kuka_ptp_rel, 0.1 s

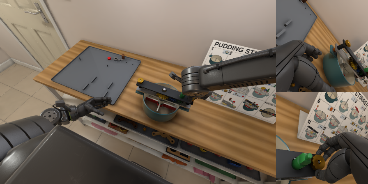R joints 120 10 -131 116 74 -72 138, 470 -62 159, 0 0 -100, 85 -53 0, 21, tips 5 23 103, 22 58 105, 5 55 104, -8 35 47, -18 35 42. L joints -44 13 36 128 104 -58 30, 299 265 126, 29 -96 -3, -89 -29 36, 81, tips 13 10 103, 18 -89 104, 3 -90 105, -11 -90 102, -24 -88 86. Torso joints 778. Base. Camera 119 31 589, 54 24 -81, 41 -91 0

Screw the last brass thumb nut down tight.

R: PTP_REL {A1 0.37, A2 1.04, A3 -0.28, A4 1.07, A5 -2.11, A6 1.53, A7 -2.26}
R: GRIP(44.6)
R: SET_thumb({thumb_x 2.7, thumb_y -4.0, thumb_z 0.5})
R: SET_index({index_x -0.3, index_y 2.5, index_z 0.5})
R: SET_middle({middle_x 0.0, middle_y 5.8, middle_z 0.5})
R: SET_ring({ring_x 0.0, ring_y -0.5, ring_z 1.1})
R: SET_little({little_x 0.5, little_y -1.0, little_z 2.1})
